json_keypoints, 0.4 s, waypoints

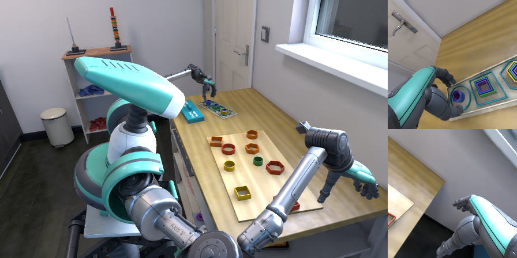R 591 -349 194, 0 0 -100, 100 -1 0, 96, tips 15 -12 123, 21 106 124, 4 106 125, -13 107 122, -28 104 102. L 557 689 61, -1 3 -100, -88 -48 -1, 50, tips 15 -14 125, 24 -79 125, 6 -80 126, -10 -40 66, -21 -39 59. Base. Camera 115 -746 696, 20 84 -50, 97 -25 -5
{"right": {"points": [591.2, -349.3, 313.8, 533.2, -348.6, 193.8, 649.2, -349.5, 193.8], "thumb": [14.9, -12.0, 123.1], "index": [21.1, 105.6, 124.2], "middle": [3.9, 106.3, 125.3], "ring": [-12.5, 106.7, 121.6], "little": [-28.1, 104.4, 102.2]}, "left": {"points": [557.9, 685.3, 181.0, 525.9, 672.1, 60.8, 587.7, 706.0, 61.3], "thumb": [14.6, -14.3, 124.6], "index": [24.2, -79.4, 125.3], "middle": [6.4, -80.0, 125.8], "ring": [-9.5, -40.1, 65.9], "little": [-21.3, -39.0, 59.2]}, "base": [0.0, 0.0, 0.000]}

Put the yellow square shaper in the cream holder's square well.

{"right": {"points": [591.0, -349.5, 313.8, 533.0, -348.7, 193.7, 649.0, -349.6, 193.8]}, "left": {"points": [532.5, 526.5, 193.2, 496.5, 514.6, 73.3, 566.3, 543.0, 73.1], "thumb": [14.7, -11.4, 124.6], "index": [24.1, -82.3, 125.3], "middle": [6.4, -82.7, 125.7], "ring": [-9.6, -40.1, 66.1], "little": [-21.6, -39.1, 58.9]}}
